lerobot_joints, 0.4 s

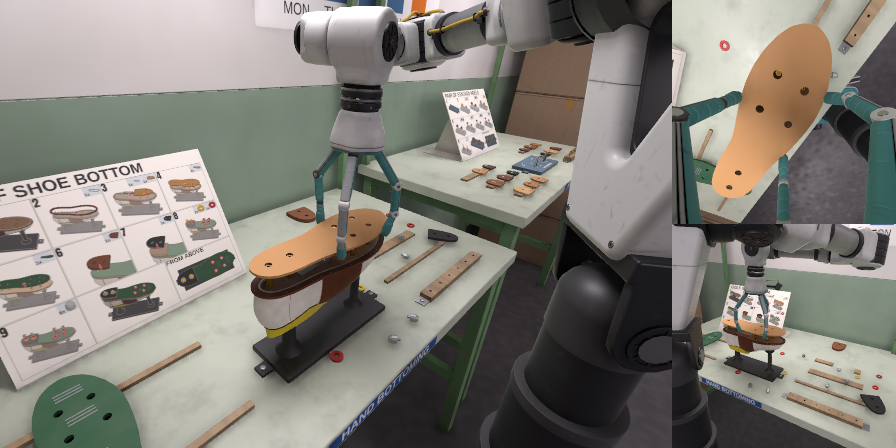R joints 67 67 -78 136 -103 89 103, 292 -201 202, 0 2 -100, -82 57 1, 118, tips 0 -69 199, 56 32 200, -55 31 200. Torso joints 456. Base. Camera 257 318 482, 10 -89 -45, -99 -14 5
{"j1.pos": 66.8, "j2.pos": 66.9, "j3.pos": -77.5, "j4.pos": 136.0, "j5.pos": -102.9, "j6.pos": 89.4, "j7.pos": 102.7, "grip.pos": 68, "thumb_x.pos": 0.0, "thumb_y.pos": -68.8, "thumb_z.pos": 198.9, "index_x.pos": 56.3, "index_y.pos": 31.8, "index_z.pos": 199.9, "middle_x.pos": -55.3, "middle_y.pos": 30.9, "middle_z.pos": 200.2, "t1.pos": 456.3, "forward.pos": 0.0, "left.pos": 0.0, "turn_left.pos": 0.0}

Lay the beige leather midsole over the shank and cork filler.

{"j1.pos": 66.7, "j2.pos": 67.1, "j3.pos": -78.7, "j4.pos": 136.0, "j5.pos": -104.0, "j6.pos": 88.2, "j7.pos": 102.7, "grip.pos": 59, "thumb_x.pos": 0.0, "thumb_y.pos": -56.6, "thumb_z.pos": 200.2, "index_x.pos": 49.3, "index_y.pos": 21.6, "index_z.pos": 200.0, "middle_x.pos": -50.8, "middle_y.pos": 23.4, "middle_z.pos": 200.2, "t1.pos": 456.1, "forward.pos": 0.1, "left.pos": 0.0, "turn_left.pos": 0.0}
